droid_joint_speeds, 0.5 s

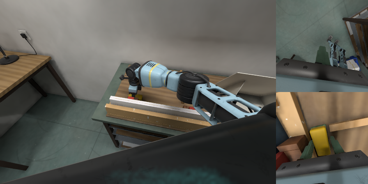R joints 80 10 -86 47 77 -77 -27, 571 -115 844, -3 2 -100, 91 -42 -3, 53. L joints 67 96 -50 118 101 -99 42, 286 482 1092, -11 -4 -99, 30 -95 0, 0. Torso joints 506. Base. Head -14 49. Camera 104 -19 1428, 64 -16 -75, -25 -97 0

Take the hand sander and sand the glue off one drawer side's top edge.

[-0.02, -0.01, -0.02, -0.01, -0.05, 0.05, 0.03, 0.52, 0.00, 0.00, 0.00, 0.00, 0.00, 0.00, 0.00, 1.00, 0.000, 0.000, 0.000, 0.000, 0.00, 0.00]
